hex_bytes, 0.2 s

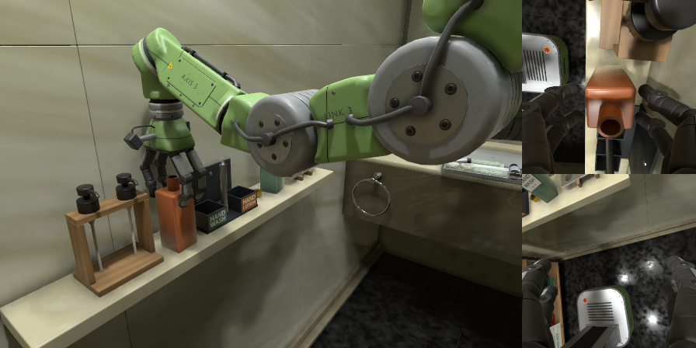R 399 257 892, -55 83 11, 67 35 65, 126, tips 18 -74 147, 18 74 147, -18 74 147, -18 -74 147. L -172 268 623, 0 100 0, -83 0 56, 66, tips 18 41 147, 18 -41 147, -18 -41 147, -18 41 147. Base. Camera 386, 0 35 94, 100 1 0

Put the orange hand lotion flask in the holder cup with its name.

80080080080080080000080080080080080080080080080080080080080080080080080080086C8007D07FD8008377FF8008377FF8007CC7FF800800800
